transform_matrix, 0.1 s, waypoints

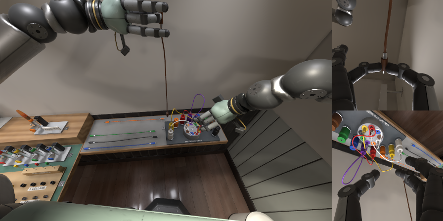R 465 -135 1131, 34 40 -85, -76 65 0, 29, tips 0 -24 145, 23 41 147, 0 23 147, -23 41 147. L 525 50 1470, 16 -99 -1, 99 16 1, 5, tips 0 6 129, 23 -79 145, 0 -17 130, -23 -89 140. Base. Camera 135 6 1513, 69 6 -72, 8 -100 0
right matrix: -0.554 -0.758 0.345 0.465 -0.645 0.653 0.397 -0.135 -0.526 -0.003 -0.850 1.131; gripper: 0.029; thumb: 0.000 -0.024 0.145; index: 0.023 0.041 0.147; middle: 0.000 0.023 0.147; ring: -0.023 0.041 0.147
left matrix: 0.006 0.988 0.155 0.525 0.007 0.155 -0.988 0.050 -1.000 0.007 -0.006 1.470; gripper: 0.005; thumb: 0.000 0.006 0.129; index: 0.023 -0.079 0.145; middle: 0.000 -0.017 0.130; ring: -0.023 -0.089 0.140
base: 0.000 0.000 0.000

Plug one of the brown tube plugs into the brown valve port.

right matrix: -0.550 -0.762 0.342 0.465 -0.650 0.648 0.398 -0.098 -0.525 -0.004 -0.851 1.130; gripper: 0.030; thumb: 0.000 -0.025 0.145; index: 0.023 0.042 0.147
left matrix: 0.005 0.988 0.154 0.524 0.007 0.154 -0.988 0.097 -1.000 0.006 -0.006 1.467; gripper: 0.000; thumb: 0.000 -0.011 0.116; index: 0.023 -0.080 0.145; middle: 0.000 0.010 0.112; ring: -0.023 -0.090 0.139
base: 0.000 0.001 0.000
